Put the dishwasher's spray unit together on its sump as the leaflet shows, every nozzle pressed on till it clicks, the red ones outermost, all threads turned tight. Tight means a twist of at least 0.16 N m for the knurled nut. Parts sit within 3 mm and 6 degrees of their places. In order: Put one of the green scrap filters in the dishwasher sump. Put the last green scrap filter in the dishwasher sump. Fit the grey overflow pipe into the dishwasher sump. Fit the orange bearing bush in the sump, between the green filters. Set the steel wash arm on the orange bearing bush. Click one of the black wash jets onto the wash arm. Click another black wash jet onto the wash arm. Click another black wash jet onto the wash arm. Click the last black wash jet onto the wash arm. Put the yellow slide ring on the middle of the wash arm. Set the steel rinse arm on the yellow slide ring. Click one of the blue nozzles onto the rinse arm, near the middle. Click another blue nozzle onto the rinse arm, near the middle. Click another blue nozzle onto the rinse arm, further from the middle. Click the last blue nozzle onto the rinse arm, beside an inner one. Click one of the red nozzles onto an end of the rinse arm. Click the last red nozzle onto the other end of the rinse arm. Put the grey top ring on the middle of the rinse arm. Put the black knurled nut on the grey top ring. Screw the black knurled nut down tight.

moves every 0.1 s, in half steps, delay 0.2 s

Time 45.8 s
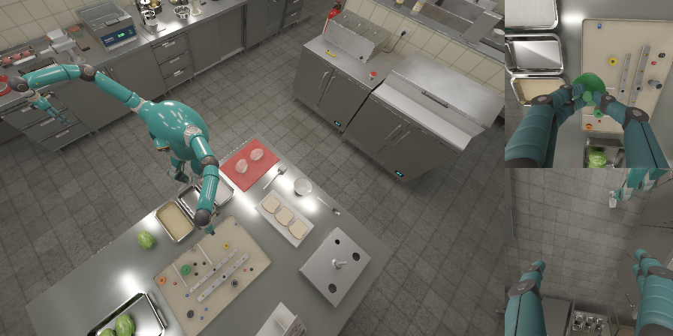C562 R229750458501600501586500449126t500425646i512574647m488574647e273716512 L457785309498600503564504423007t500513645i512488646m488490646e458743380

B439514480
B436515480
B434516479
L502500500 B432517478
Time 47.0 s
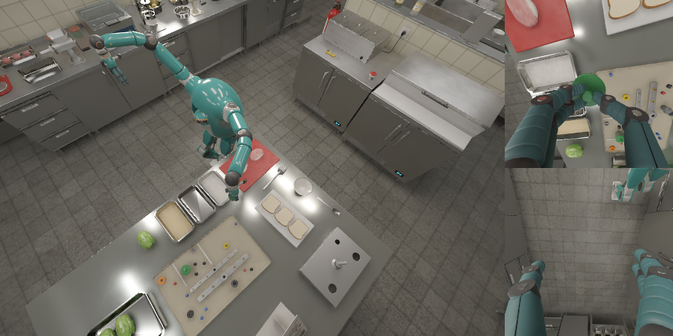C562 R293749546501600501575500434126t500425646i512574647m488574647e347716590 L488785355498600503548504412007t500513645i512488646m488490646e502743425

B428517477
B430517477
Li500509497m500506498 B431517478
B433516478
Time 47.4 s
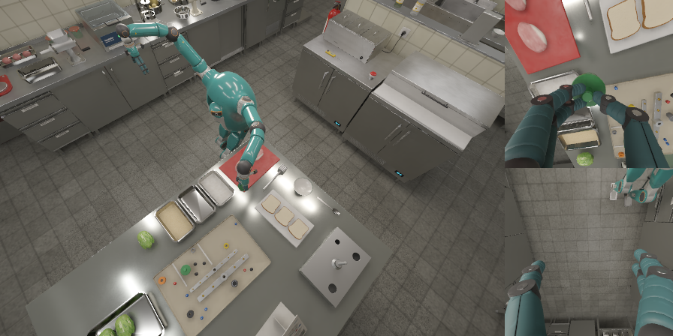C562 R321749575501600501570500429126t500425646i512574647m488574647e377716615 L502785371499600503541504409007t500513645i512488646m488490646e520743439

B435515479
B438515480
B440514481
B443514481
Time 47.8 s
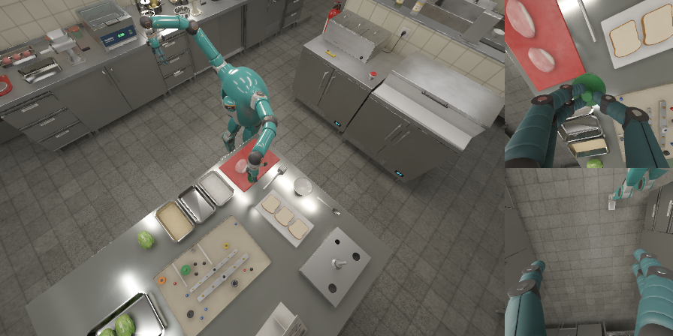C562 R348749600501600501565500424126t500425646i512574647m488574647e407716636 L515785384499600503535504407007t500513645i512488646m488490646e538743451

B446513483
B450512484
B454511485
B457510486
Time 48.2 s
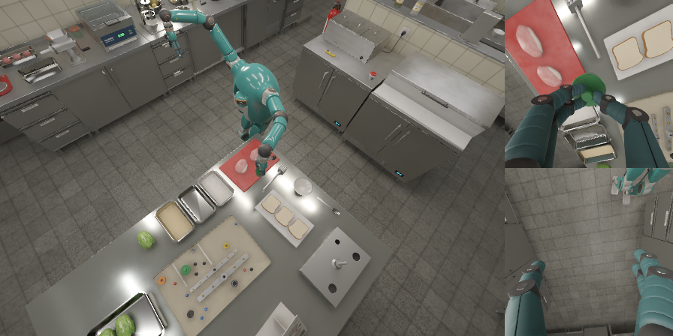C562 R373749619501600501561500421126t500425646i512574647m488574647e434716652 L527785395499600503530504405007t500513645i512488646m488490646e554743461

B461509487
B465507489
B470506490
B474506492
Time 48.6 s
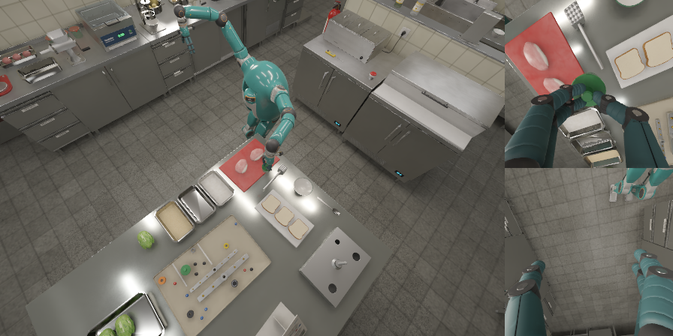C562 R392749633501600501557500418126t500425646i512574647m488574647e454716664 L537785402499600503526504403007t500513645i512488646m488490646e567743467

B479505493
B484504495
B488503496
B493502498
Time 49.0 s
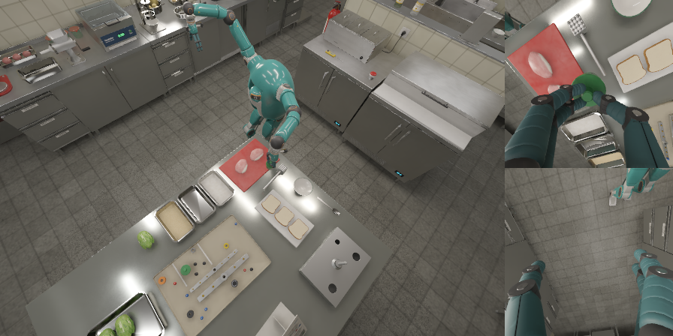C562 R404749642501600500555500417126t500425646i512574647m488574647e467716671 L543785407499600503523504403007t500513645i512488646m488490646e574743471

hold
hold
B499502500
B498504499
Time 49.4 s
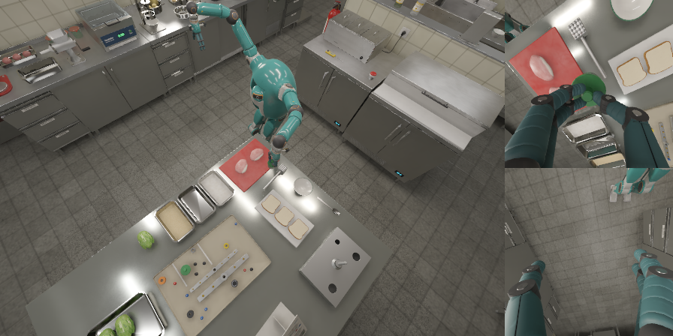C562 R408749644501600500554500416126t500425646i512574647m488574647e471716672 L545785408499600503523504403007t500513645i512488646m488490646e577742472

B498506498
B497507498
B497508499
B497509499
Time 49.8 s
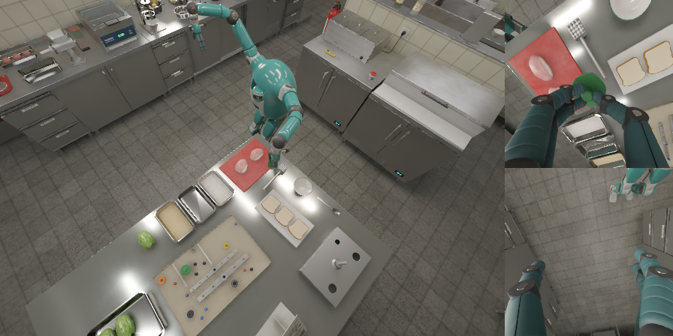C562 R409749643501600500554500416126t500425646i512574647m488574647e472716671 L545785407499600503522504403007t500513645i512488646m488490646e578742471

B496511498
B495513497
B495514497
B495515497
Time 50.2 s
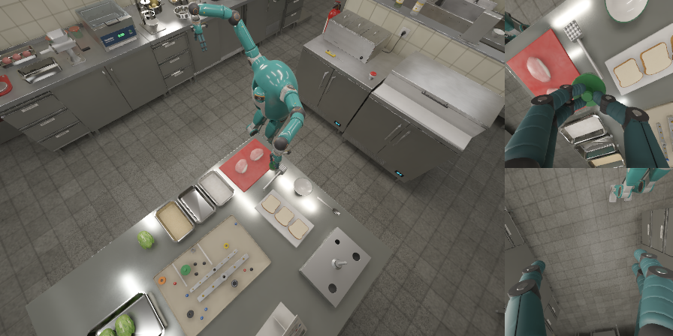C562 R412750641501600501554500416126t500425646i512574647m488574647e476716669 L548785405499600503522504403007t500513645i512488646m488490646e580743468

B494516497
B493518496
B493520496
B493521496
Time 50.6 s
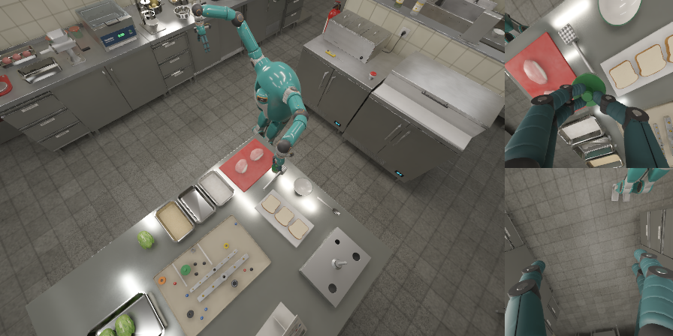C562 R418749638501600501553500415126t500425646i512574647m488574647e482716666 L551785401499600504521504402007t500513645i512488646m488490646e585743464

B492522496
B492523495
B492524495
B491525495
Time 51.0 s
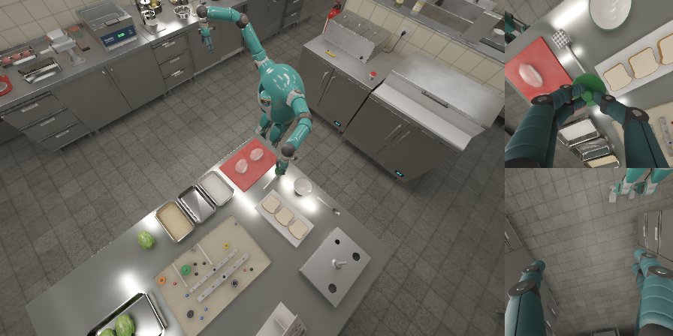C562 R426749634501600501552500415126t500425646i512574647m488574647e491716661 L557785395499600504520504402007t500513645i512488646m488490646e590742458

B490526494
B490528494
B490529494
B490530494
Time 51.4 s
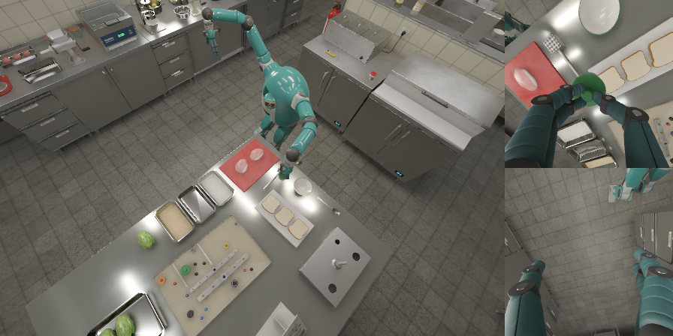C562 R436749629501600501551500414126t500425646i512574647m488574647e501716655 L562785388499600504518504402007t500513645i512488646m488490646e597743450

B489531494
B489532494
B488533493
B488534493
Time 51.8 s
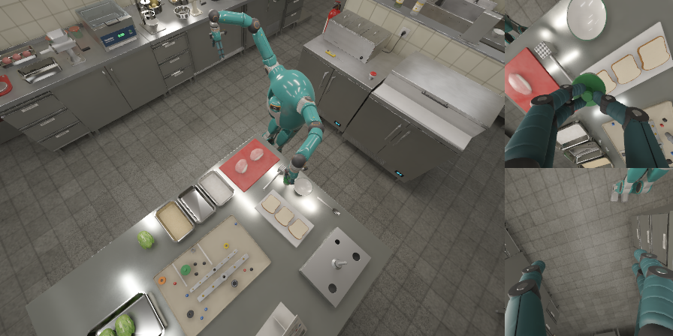C562 R447749623501600500549500413126t500425646i512574647m488574647e512716647 L569785379500600504516504401007t500513645i512488646m488490646e605743441

B488534493
B488535493
B487536493
B487537493
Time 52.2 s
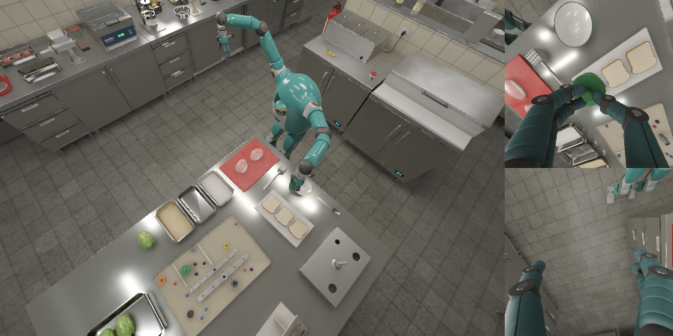C562 R458749617501600500547500412126t500425646i512574647m488574647e526716639 L576785371500600504515504401007t500513645i512488646m488490646e614742430

B487537492
B487538492
B486539492
B486539492
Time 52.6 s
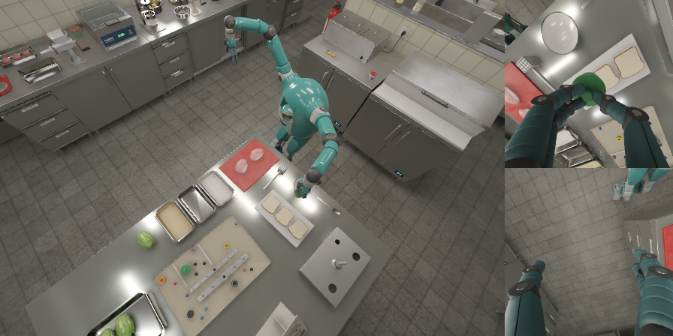C562 R474749607501600500545500411126t500425646i512574647m488574647e540716629 L585785358500600504512504401007t500513645i512488646m488490646e624742418

B486540492
B486540492
B486540492
B486541492
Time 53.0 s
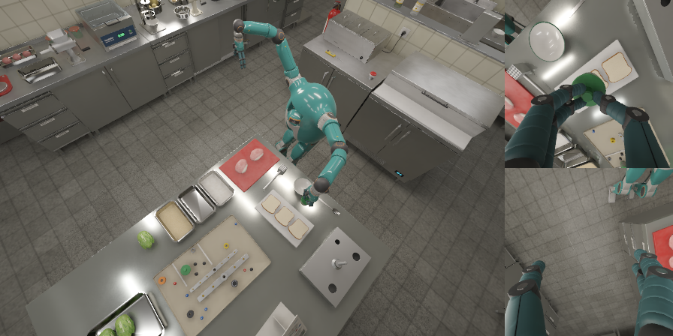C562 R488749598501600500543500410126t500425646i512574647m488574647e555716618 L594785347500600504510504401007t500513645i512488646m488490646e634742406

B485541492
B485541492
B485542491
B486542491
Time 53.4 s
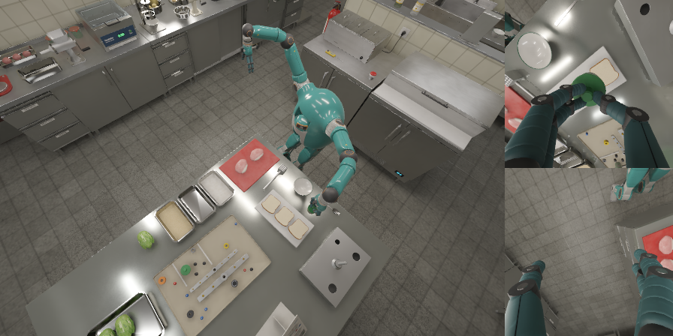C562 R503749588501600500541500409126t500425646i512574647m488574647e570716606 L602785334500600504507504400007t500513645i512488646m488490646e644743392

B486542492
B485541492
B485541491
B485542491
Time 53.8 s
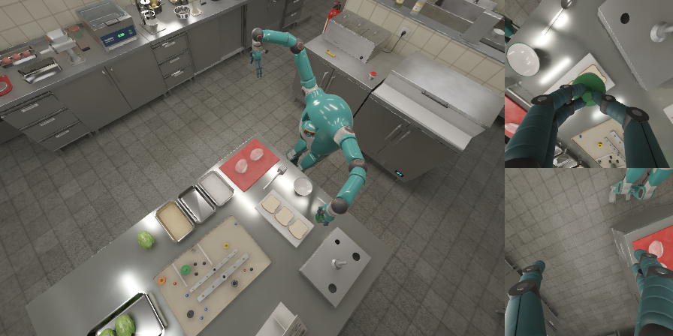C562 R518749577501600500538500408126t500425646i512574647m488574647e585716594 L611785321500600504505504400007t500513645i512488646m488490646e653742378

B486542492
B486541492
B486541492
B486541492
